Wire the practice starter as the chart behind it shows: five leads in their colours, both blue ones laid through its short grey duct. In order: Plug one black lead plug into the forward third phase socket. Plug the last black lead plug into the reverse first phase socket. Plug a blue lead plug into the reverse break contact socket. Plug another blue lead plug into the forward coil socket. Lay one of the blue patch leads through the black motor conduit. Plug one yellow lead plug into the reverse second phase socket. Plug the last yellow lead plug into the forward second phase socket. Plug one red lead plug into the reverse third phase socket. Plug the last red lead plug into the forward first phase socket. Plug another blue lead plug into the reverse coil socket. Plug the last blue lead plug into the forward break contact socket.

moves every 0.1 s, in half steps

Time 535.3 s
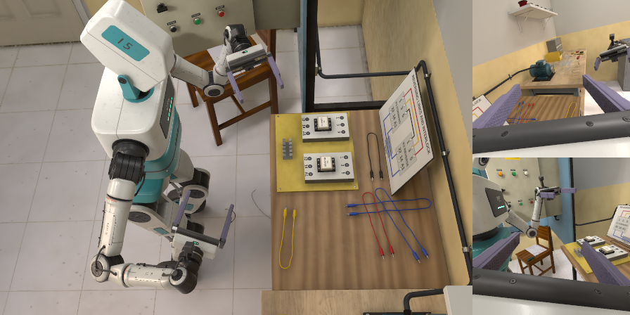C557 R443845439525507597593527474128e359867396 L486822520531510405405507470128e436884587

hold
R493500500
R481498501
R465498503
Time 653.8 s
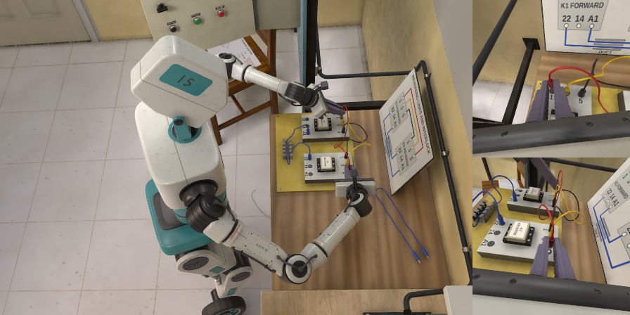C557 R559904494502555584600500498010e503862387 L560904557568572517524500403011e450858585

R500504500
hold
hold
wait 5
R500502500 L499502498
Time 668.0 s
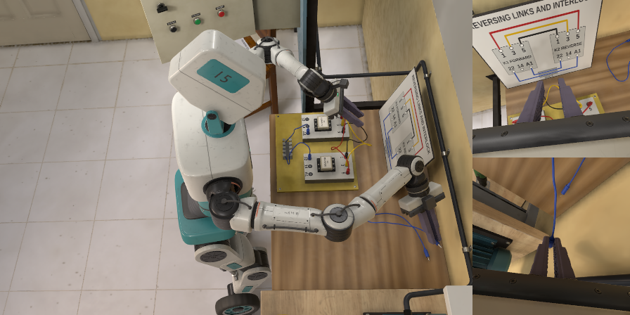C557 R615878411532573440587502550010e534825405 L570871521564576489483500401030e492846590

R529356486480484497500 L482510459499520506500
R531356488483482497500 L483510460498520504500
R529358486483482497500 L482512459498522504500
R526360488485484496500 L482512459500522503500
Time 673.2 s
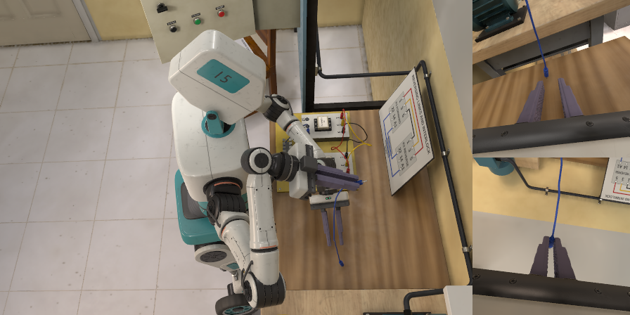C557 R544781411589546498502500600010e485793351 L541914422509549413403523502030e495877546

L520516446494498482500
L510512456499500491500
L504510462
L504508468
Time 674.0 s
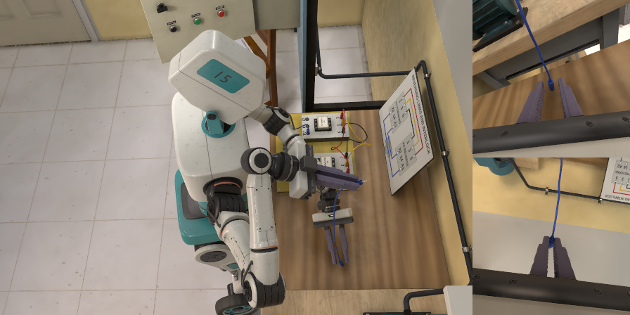C557 R544780411589546498502500600010e485793351 L544917410512547413404529502030e496877532

hold
L500500500500500500470
hold
hold
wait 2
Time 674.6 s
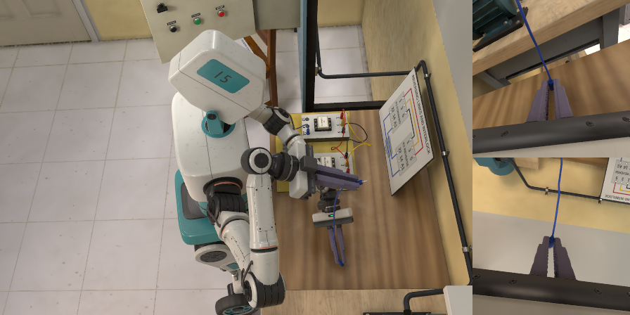C557 R544781411589546498502500600010e485793351 L544917410512547413404529502011e496877532

hold
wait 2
L501492504500498500500
L500480510501496502500
L502462526505492506500
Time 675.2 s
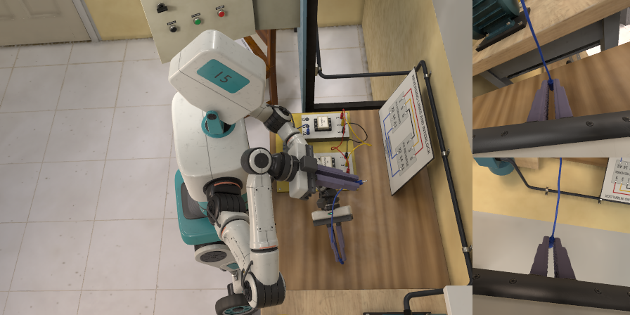C557 R544781411589546498502500600010e485793351 L544914411514548413404528500011e496877534

L503450545508488511500
L502446568512482516500
L502444585514476519500
L504446594515472521500
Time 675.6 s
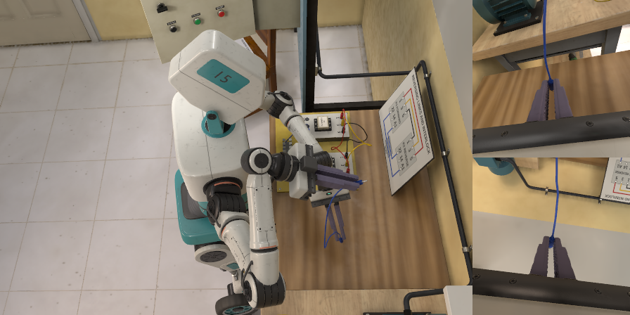C557 R544780411589546498502500600010e485793351 L544902427521558421402516486011e499872547

L502450598517468523500
L501454600517466523500
L503456602515466521500
L504460604515464521500
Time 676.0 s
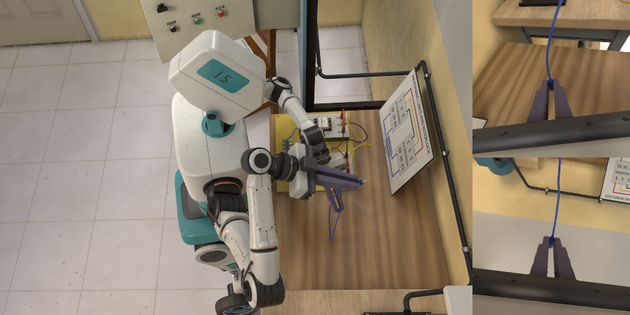C557 R544780411589546498502500600010e485793351 L545891450530570435407504462011e499868560

L502466608517462520500
L501470610515462517500
L503472612515460517500
L501478613515458517500
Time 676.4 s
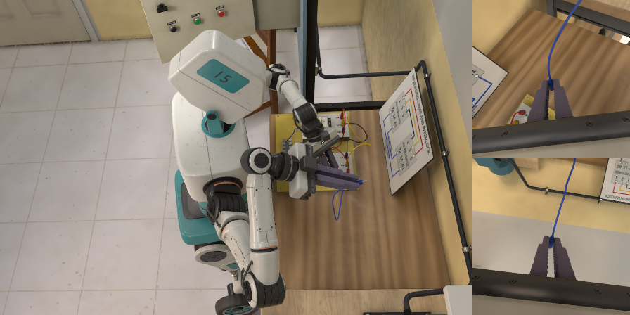C557 R544780411589546498502500600010e485793351 L545885474538580453423499436011e499862570

L501482613513458515500
L501488603511460512500
L500492589509466509500
L500496562508476507500
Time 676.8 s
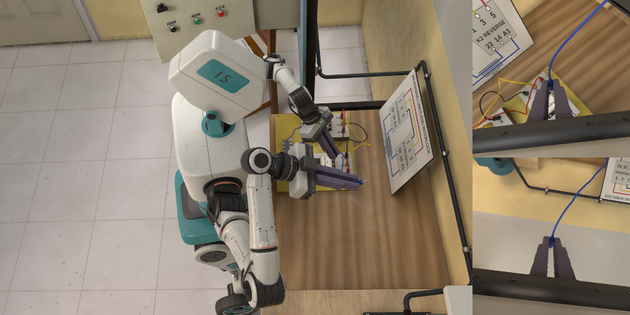C557 R544780411589546498502500600010e485793351 L545882496542585470444499417011e495857579

L500498537505484504500
L500500517
hold
hold
hold
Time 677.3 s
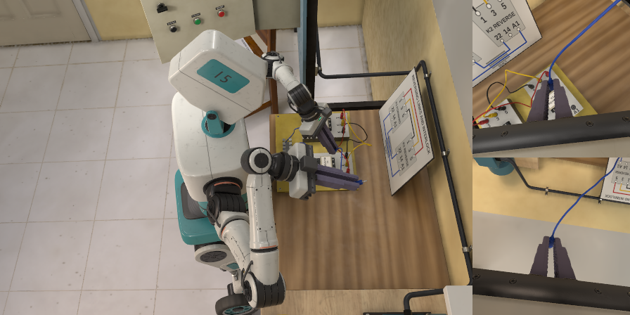C557 R544781411589546498502500600010e485793351 L545882499543586473448500415011e495856581

L500500500
hold
B497500501
B489500504
B477500508
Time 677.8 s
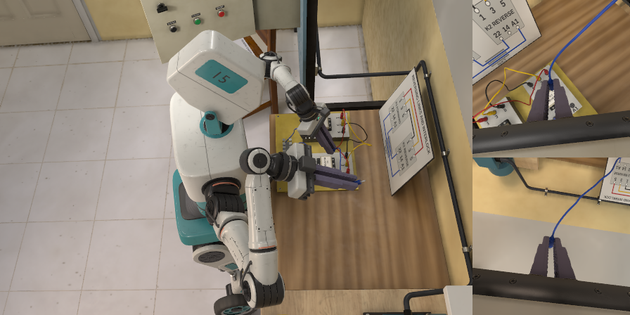C557 R543781411589546499501500600010e484793351 L542882500543587474448499414011e492856581

B466500512
B456499515
B448499518
B442499520
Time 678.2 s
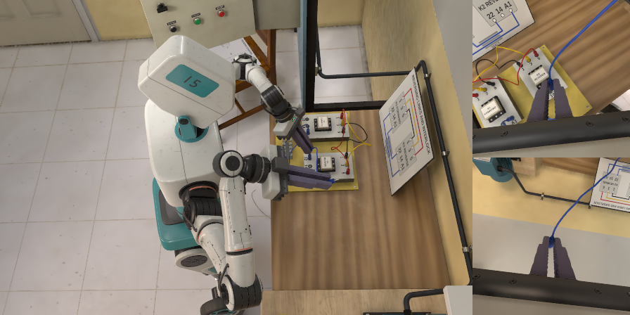C557 R525781413589546503496500600011e471793350 L520882501544586476453499412011e469856580

R498498501 B438499522
B436499523
R500500500500498500500 B437498522
B440498521
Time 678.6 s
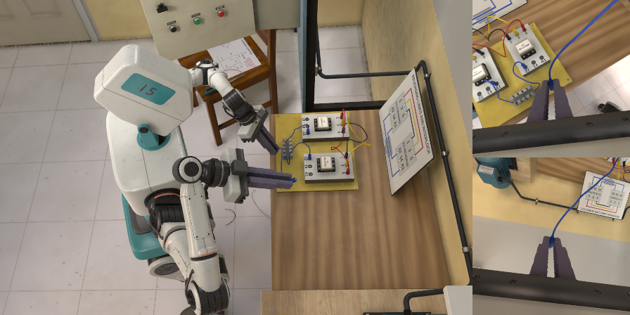C557 R501780415588546510489500599011e452793348 L490882502546586479459500409011e434856577

B446499519
B453500517
R503502500 B461500514
B471499510
